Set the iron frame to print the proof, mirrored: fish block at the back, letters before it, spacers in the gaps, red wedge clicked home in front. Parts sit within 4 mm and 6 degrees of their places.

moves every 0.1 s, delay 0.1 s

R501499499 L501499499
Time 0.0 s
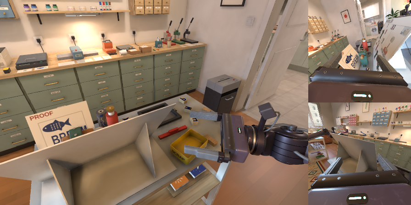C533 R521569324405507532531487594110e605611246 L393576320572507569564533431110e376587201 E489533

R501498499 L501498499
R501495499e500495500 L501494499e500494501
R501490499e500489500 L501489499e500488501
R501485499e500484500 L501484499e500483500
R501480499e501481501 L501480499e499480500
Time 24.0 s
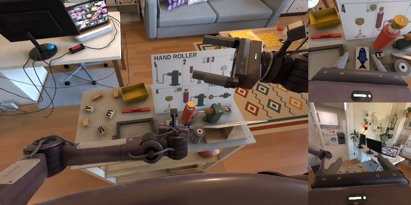C556 R527561327407507537536487592110e605603244 L519654322504576565600501492070e426607278 E492556

L504512502
L500505501
hold
L499499498
hold
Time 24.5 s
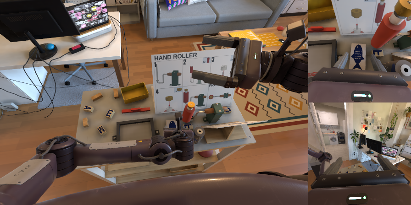C556 R526561327407507537536487592110e605603244 L522660322503577564600501495070e431607278 E492556

hold
hold
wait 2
L498499498
hold
hold
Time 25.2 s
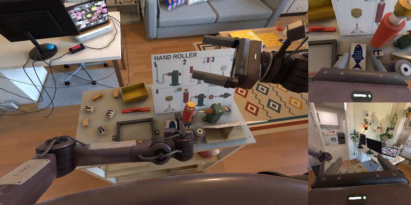C556 R527561327407507537536487592110e605603244 L522660322503577564600501495070e431607278 E492556

hold
L498505501500499499500
L496511503
L496514504
L498513505
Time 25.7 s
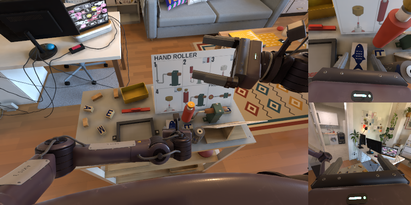C556 R527561327407507537536487592110e605603244 L521664323503577564600500496070e430607278 E492556

L499511504
L499508502
hold
L500500499
hold
hold
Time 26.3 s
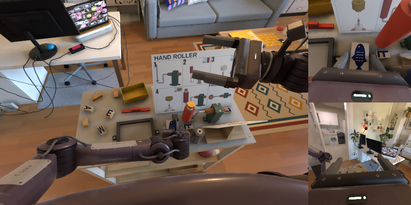C556 R527561327407507537536487592110e605603244 L521668325503577564600500496070e431608278 E492556

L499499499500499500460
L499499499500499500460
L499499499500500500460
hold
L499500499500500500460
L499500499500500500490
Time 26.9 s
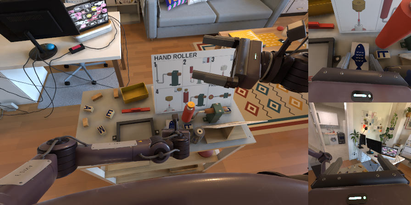C556 R527561327407507537536487592110e605603244 L521668325503577564600500496057e432608278 E492556

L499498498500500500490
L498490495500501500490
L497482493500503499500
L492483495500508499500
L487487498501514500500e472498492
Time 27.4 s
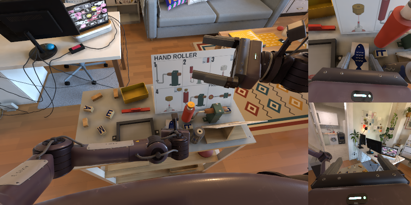C556 R526561327407507537536487592110e605603244 L520663323506577563600499492058e429607277 E492556

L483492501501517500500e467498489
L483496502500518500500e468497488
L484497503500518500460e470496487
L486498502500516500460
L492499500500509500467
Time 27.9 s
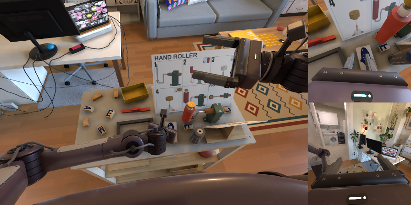C556 R527561327407507537536487592110e605603244 L512660325525577559592500461026e412606272 E492556

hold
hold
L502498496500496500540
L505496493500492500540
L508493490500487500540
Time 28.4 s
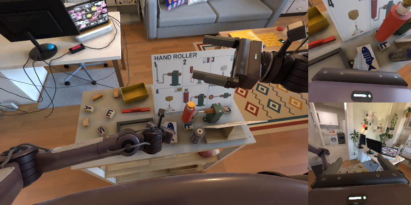C556 R527561327407507537536487592110e605603244 L512660324526577558592500460000e410605271 E492556

L510492487500484500540
L510494487500484500540
L509498490500485500540
L506505496500489500526
L503510501500495500500
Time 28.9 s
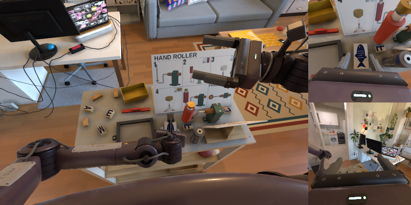C556 R527561327407507537536487592110e605603244 L517658319509577563599500486065e421607276 E492556

L500507501500498500500
L500502500
hold
hold
L501505501500498500500
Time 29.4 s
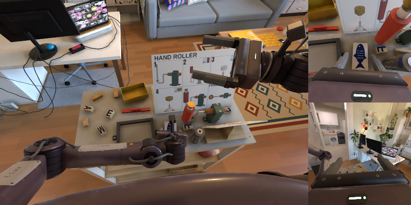C556 R527561327407507537536487592110e605603244 L518661319507577563599500490070e424607277 E492556

L502511504500496500500
L502514506
L501514506501498500500
L500511504
L500507502500500500500
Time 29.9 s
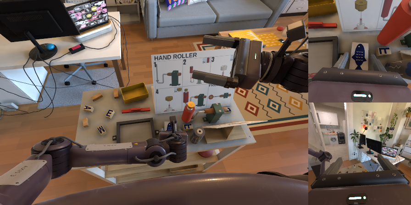C556 R527561327407507537536487592110e605603244 L519667322503577564600500495070e428607277 E492556

L499503500
hold
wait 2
L499500499500500500460
L499500499500500500460
L499499499500500500460
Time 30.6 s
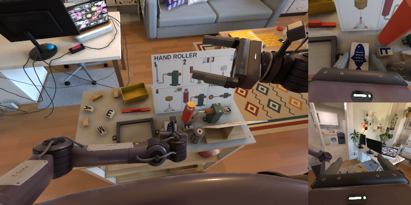C556 R527561327407507537536487592110e605603244 L519669323503577563600500494070e429607277 E492556

hold
hold
L499500499500500500460
L500500499500500500490
L500500499500500500490
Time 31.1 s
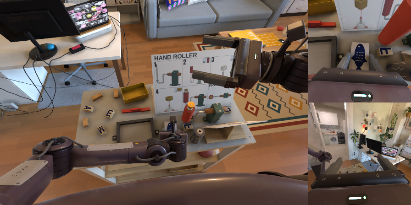C556 R527561327407507537536487592110e605603244 L519669323503577563600500494057e429608277 E492556

L499495497500500500490
L498486494500501500500
L495481494501505500500
L490484497501512500500
L485490500500516500500
